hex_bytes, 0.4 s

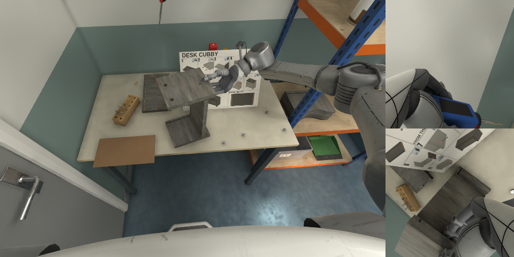R 46 485 540, -94 -10 -34, -10 100 -1, 11, tips 15 30 134, 24 57 134, 7 58 134, -11 58 130. L -84 188 675, -62 75 22, -12 18 -98, 35, tips 14 -24 133, 23 -75 136, 7 -75 136, -12 -67 131. Base. Head -5 56. Camera 1571, 0 83 56, 100 0 0

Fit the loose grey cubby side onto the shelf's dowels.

8008C27F0800800800FFF8548117E680383383D7F27B97D28057DF7F5800800800800800800CE7800800800800800800800800800800800800800800800800800
